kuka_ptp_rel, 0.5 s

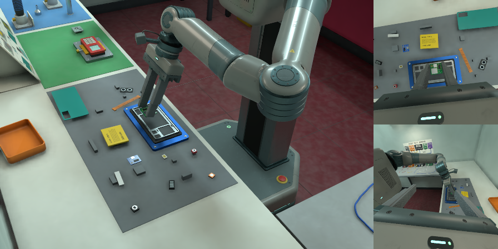R joints 50 34 -15 117 -61 89 -10, 468 -100 341, -21 91 -37, 96 11 -27, 128. L joints 70 45 -79 131 -124 94 82, 544 189 58, 36 0 -93, 0 -100 0, 38. Torso joints 660. Base. Camera 934 1023 754, -41 -66 -63, -86 50 4

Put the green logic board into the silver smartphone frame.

R: PTP_REL {A1 -0.04, A2 -0.02, A3 -0.02, A4 -0.14, A5 -0.02, A6 0.05, A7 -0.12}
L: PTP_REL {A1 -2.87, A2 6.97, A3 -0.47, A4 1.62, A5 -1.95, A6 -4.41, A7 -3.71}
L: GRIP(36.0)
